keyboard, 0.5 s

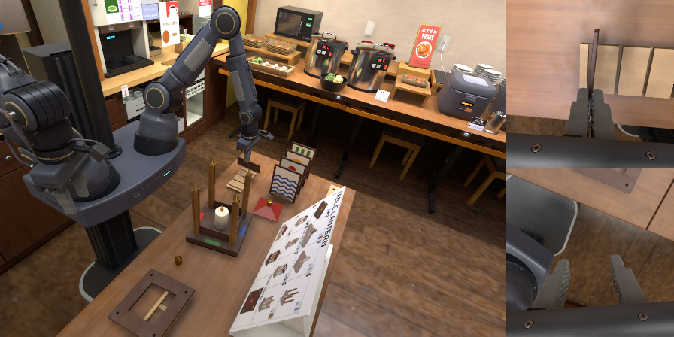R -336 460 427, 0 100 0, 0 0 -100, 42. L 54 686 953, 4 100 7, -49 8 -87, 3. Base. Camera 772, 7 61 79, 99 -11 0

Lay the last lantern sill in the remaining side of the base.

L> a16 r66 s67 e19 x3
